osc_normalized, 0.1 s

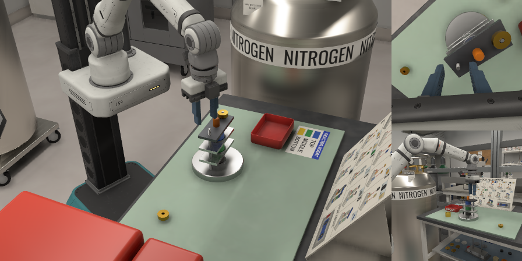R 692 -68 202, -1 0 -100, 12 99 0, 40. Base. Camera 1519 -741 900, -65 50 -57, 64 77 -5

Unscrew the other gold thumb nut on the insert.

[-0.021, 0.064, 0.016, -0.002, -0.001, -0.110, 0.27, 0.000, 0.000, 0.000]
